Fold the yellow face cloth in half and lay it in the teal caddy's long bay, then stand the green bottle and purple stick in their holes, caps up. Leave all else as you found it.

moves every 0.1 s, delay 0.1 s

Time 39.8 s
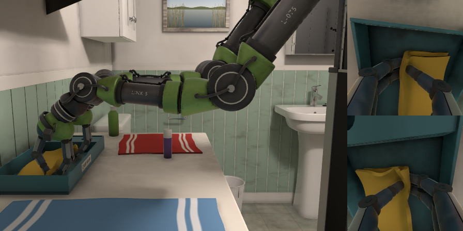C510 R422569497484599500599516500004t500491645i512511646m488511647e533512517 L422569449484599500401484500003t500509645i512488647m488488647e533513431

Lm500502499
Rm500497499 Lt500499500i500503499
R502498500t500500499i500501500m500499499 L502499500t500501500i500501499m500500499
R503499500t500494500i500504500m500504499 L503499500t500507501i500497500m500497500
R503499500t500491500i500506500m500506499 Lt500510500i500494499m500495500
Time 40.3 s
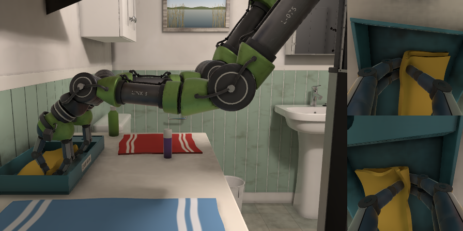C510 R422569497484599500599516500006t500490645i512512647m488512647e533512517 L422569449484599500401484500006t500510645i512488647m488487646e534513431

R503498500t500494501i500502500m500503500 L504498500t500506500i500497500m500498500
R503496500t500494500i500504500m500505500 L503496500t500506500i500495500m500496500
R503493500t500496500i500504500m500504500 L503493501t500504500m500497500
R503483500500501500500t500495500i500505500m500505500 L502482501500499500500i500497500m500496500
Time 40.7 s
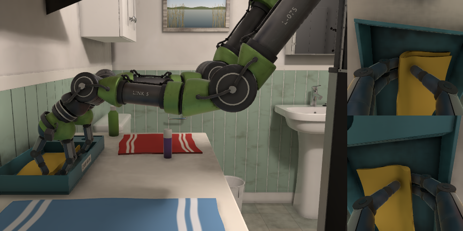C510 R423568497484599500599516500019t500482645i512517646m488517646e534512517 L423568449484599500401484500019t500519646i512482647m488483647e534514431

R502472501500503499500i500504500 L503470499501498500500t500504500i500496500m500496500
R502466505499509498500t500489500i500511500m500511500 L511460493501494500500t500506500i500494500m500494500
R503466512499516496500t500496500i500504500m500504500 L521455486502490500500
R505470530498519496500t500490500i500511500m500511500 L534457477502488500500
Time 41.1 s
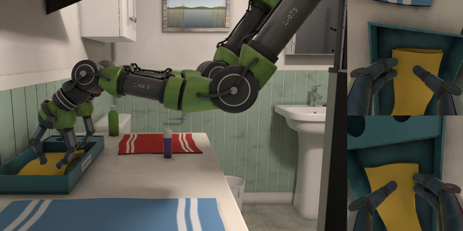C510 R423560498485599500599515492035t500473646i512525647m488525646e533512517 L425558448484599500401484495030t500524646i512477647m488477647e536515430

R508474548498520496500t500487500i500514500m500514500 L543461470502488500500
R510479563499518496500t500487500 L550465466502490500500
R512481571499516496500 L553467464501491500500
R512483573499514496500 L554467463501492500500
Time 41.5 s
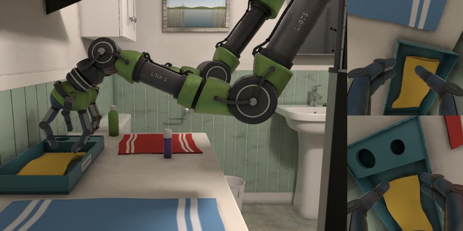C510 R426553514490599501596510473059t500461646i512537647m488537647e533512522 L439546438483598501403483483033t500526646i512476647m488476647e547521426

R513484574499513497500 L554467463501492500500
R513484574499512497500 L554467462501492499500
R513484574500512497500 L554468463501492499500
R512483575500512497500 L554468463501492499500
